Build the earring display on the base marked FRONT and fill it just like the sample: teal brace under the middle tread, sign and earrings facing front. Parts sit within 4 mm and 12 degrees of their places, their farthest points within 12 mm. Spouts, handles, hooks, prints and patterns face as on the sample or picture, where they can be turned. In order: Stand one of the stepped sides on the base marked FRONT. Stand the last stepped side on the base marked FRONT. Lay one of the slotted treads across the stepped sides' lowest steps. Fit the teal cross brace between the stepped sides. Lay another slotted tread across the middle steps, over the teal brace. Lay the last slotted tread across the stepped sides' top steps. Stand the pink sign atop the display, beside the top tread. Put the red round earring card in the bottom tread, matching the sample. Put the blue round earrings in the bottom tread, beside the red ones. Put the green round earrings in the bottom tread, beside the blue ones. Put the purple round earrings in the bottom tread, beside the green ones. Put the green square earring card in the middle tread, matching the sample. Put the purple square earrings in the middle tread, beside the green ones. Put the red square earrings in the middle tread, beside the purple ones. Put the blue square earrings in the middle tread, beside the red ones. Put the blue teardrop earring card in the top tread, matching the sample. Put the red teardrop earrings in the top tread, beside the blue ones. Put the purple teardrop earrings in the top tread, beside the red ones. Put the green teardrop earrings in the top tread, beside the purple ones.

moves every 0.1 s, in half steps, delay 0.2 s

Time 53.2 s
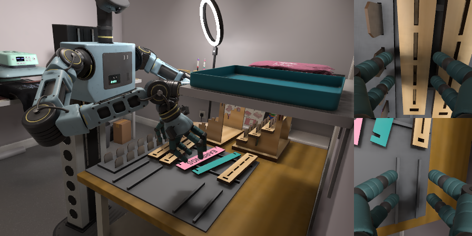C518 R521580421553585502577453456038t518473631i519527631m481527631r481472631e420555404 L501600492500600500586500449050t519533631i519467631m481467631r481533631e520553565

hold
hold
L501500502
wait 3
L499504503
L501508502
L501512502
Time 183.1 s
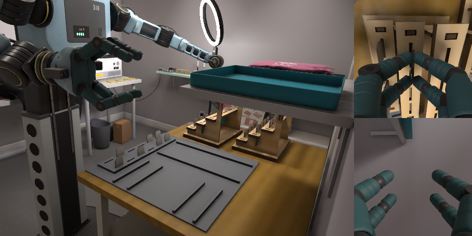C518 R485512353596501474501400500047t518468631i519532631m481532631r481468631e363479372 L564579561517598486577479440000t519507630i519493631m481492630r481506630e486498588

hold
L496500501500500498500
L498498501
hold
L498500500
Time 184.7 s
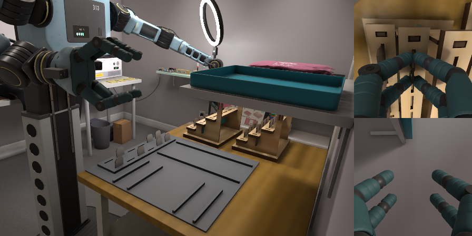C518 R485512353596501474500400500047t518468631i519532631m481532631r481468631e363479372 L564583561517598488579480442000t519507630i519493631m481492630r481506630e487499586

hold
hold
hold
hold
L498498500t500492497m500515493
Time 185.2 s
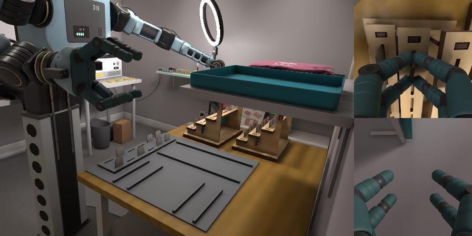C518 R485512353596501474500400500047t518468631i519532631m481532631r481468631e363479372 L564583561514598490579483441000t519507630i519493631m481492630r481506630e488500585

hold
hold
L498498500t500493497i500512494m500512494r500488494
L498496500t500497499i500505498m500505498r500495498
Lt500501500i500499500m500499500r500501500
L498496501t500503500i500497500m500497500r500503500
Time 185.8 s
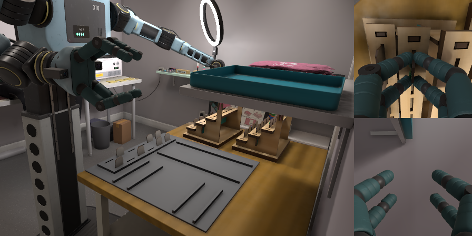C518 R485512353596501474500400500047t518468631i519532631m481532631r481468631e363479372 L564583560514598490579483441000t519508630i519493631m481492630r481507630e488500585

L496486501t500505500i500496500m500496500r500504500
L493474502r500504500
L486462499i500496500
L474460489501500502500m500498500r500503500
L455472466503502505500t500501500i500497500
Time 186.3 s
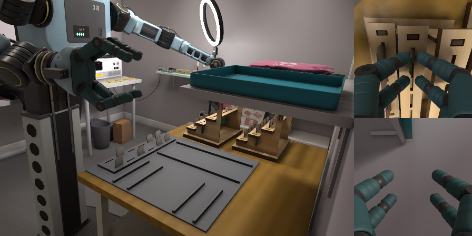C518 R485512353596501474500400500047t518468631i519532631m481532631r481468631e363479372 L563579560515598490579482441008t519513631i519488631m481488631r481512631e487498587

L434488442502502507500m500498500r500502500
L415506421504502507500t500501500e490486514
L401518408504502507500
L391522401504502507500
L387520400503500505500
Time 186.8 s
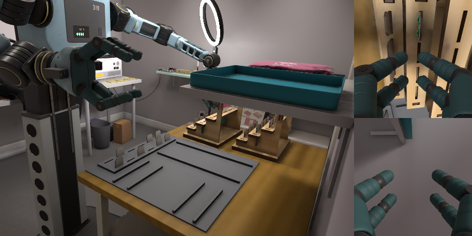C518 R485512353596501474500400500047t518468631i519532631m481532631r481468631e363479372 L549577548511599493579487440012t519514631i519486631m481486631r481514631e484494591

L384520401503498505500
L384522403
L383528405
L384532409500498502500
L384534409500496502500
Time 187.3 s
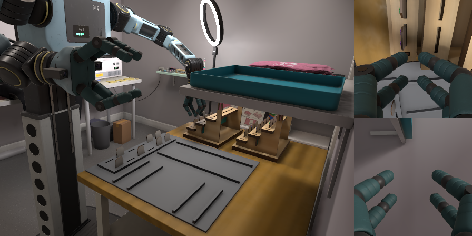C518 R485512353596501474500400500047t518468631i519532631m481532631r481468631e363479372 L524582526509600496580491440012t519514631i519486631m481485631r481514631e484498590

L384534411498496500500
L381532415496496499500
L386530420494496499500
L403532435494496499500
L428538449496496499500e502542457
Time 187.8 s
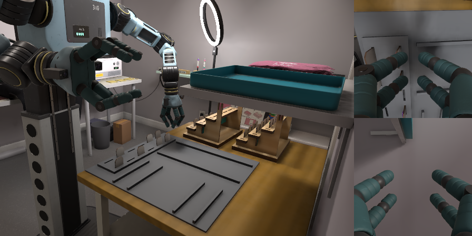C518 R485512353596501474500400500047t518468631i519532631m481532631r481468631e363479372 L498590506509599495581489443012t519514631i519486631m481485631r481514631e486509581

L458546469
L483552485
L497548495
L502538500
L500522500498500500500
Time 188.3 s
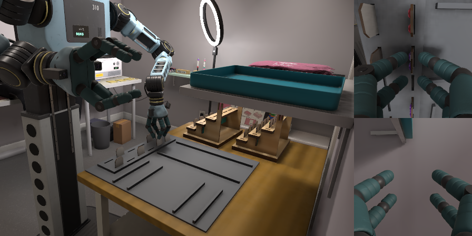C518 R485512353596501474501400499047t518468631i519532631m481532631r481468631e363479372 L489600499510599494582488444012t519514631i519485631m481485631r481514631e486517573

hold
hold
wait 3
L501500502
L501500504
hold
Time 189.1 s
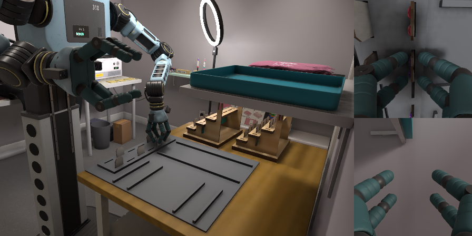C518 R485512353596501474500400499047t518468631i519532631m481532631r481468631e363479372 L489603498510599493582488445012t519514631i519485631m481485631r481514631e485518573

hold
hold
Lt500496500i500505500m500504500r500496500
hold
Lt500496500r500496500
Lt500496500i500505500m500504500r500496500
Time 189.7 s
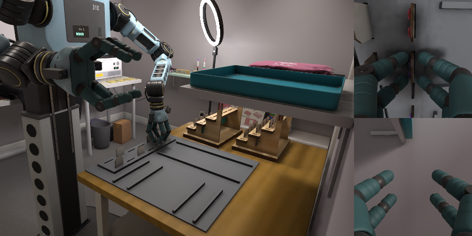C518 R485512353596501474500400500047t518468631i519532631m481532631r481468631e363479372 L490603499510599493582488445007t519511631i519488631m481488631r481512631e485518573

Lt500496500i500505500m500504500r500496500
Lt500496500i500505500m500504500r500496500
Lt499500500i500501500m500501500r500499500
Lt500496498i500507496m500506497r500494497
Lt500492496i500513493m500512494r500488494
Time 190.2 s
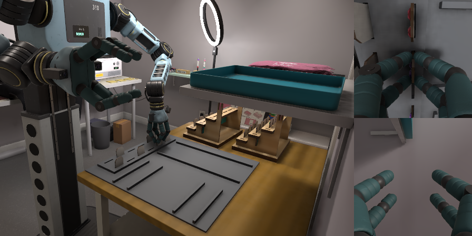C518 R485512353596501474500400500047t518468631i519532631m481532631r481468631e363479372 L490603499510599493582488445000t519508631i519492632m481491631r481508631e485518573

Lt500490495i500516491m500515492r500485492
L498498501i500515492m500514493
L498486501
L499474504
L513458507499498498500
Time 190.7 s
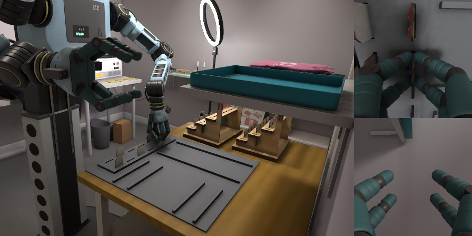C518 R485512353596501474500400499047t518468631i519532631m481532631r481468631e363479372 L489602499510599493582488445000t519507630i519493630m481493630r481507630e485518573

L532448512499496496500
L567440519498492491500
L597438526497492489500
L616438541499490489500
L620438557498492491500
